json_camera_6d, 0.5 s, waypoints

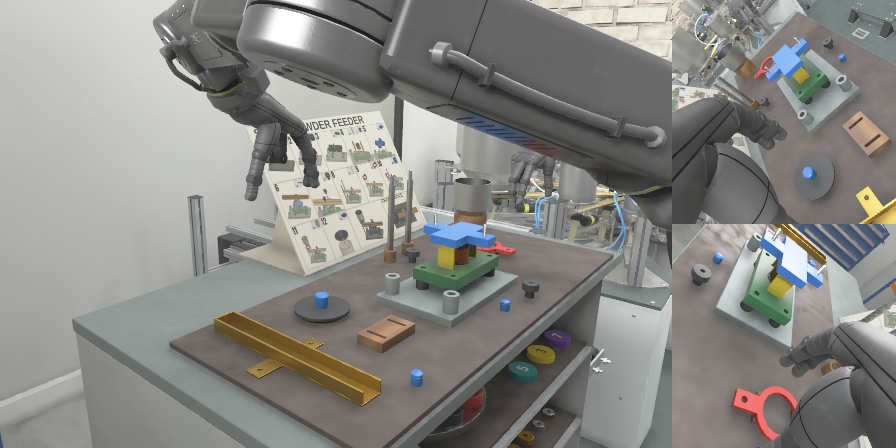R 389 -59 1113, 0 97 26, -85 13 -50, 78, tips 12 -6 105, 20 84 106, 5 85 106, -8 34 55, -19 34 49. L -65 -47 685, 0 96 29, -67 21 -71, 81, tips 13 10 103, 20 -87 105, 5 -89 105, -9 -34 55, -18 -33 50. Base. Camera 397, 0 -96 -29
{"right": {"position": [0.389, -0.059, 1.113], "rotation": [0.521, 0.225, -0.824, -0.854, 0.134, -0.503], "gripper": 0.078, "thumb": [0.012, -0.006, 0.105], "index": [0.020, 0.084, 0.106], "middle": [0.005, 0.085, 0.106], "ring": [-0.008, 0.034, 0.055], "little": [-0.019, 0.034, 0.049]}, "left": {"position": [-0.065, -0.047, 0.685], "rotation": [0.743, 0.192, -0.642, -0.670, 0.213, -0.711], "gripper": 0.081, "thumb": [0.013, 0.010, 0.103], "index": [0.020, -0.087, 0.105], "middle": [0.005, -0.089, 0.105], "ring": [-0.009, -0.034, 0.055], "little": [-0.018, -0.033, 0.050]}, "base": [0.000, 0.000, 0.000]}

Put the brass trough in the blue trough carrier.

{"right": {"position": [0.389, -0.059, 1.113], "rotation": [0.521, 0.224, -0.824, -0.854, 0.134, -0.503], "gripper": 0.078, "thumb": [0.012, -0.006, 0.105], "index": [0.020, 0.085, 0.106], "middle": [0.005, 0.085, 0.106], "ring": [-0.008, 0.034, 0.055], "little": [-0.018, 0.034, 0.049]}, "left": {"position": [-0.065, 0.067, 0.718], "rotation": [0.742, 0.192, -0.642, -0.670, 0.213, -0.711], "gripper": 0.053, "thumb": [0.013, -0.007, 0.104], "index": [0.020, -0.070, 0.105], "middle": [0.005, -0.072, 0.105], "ring": [-0.009, -0.034, 0.055], "little": [-0.017, -0.033, 0.050]}, "base": [0.000, 0.000, 0.000]}
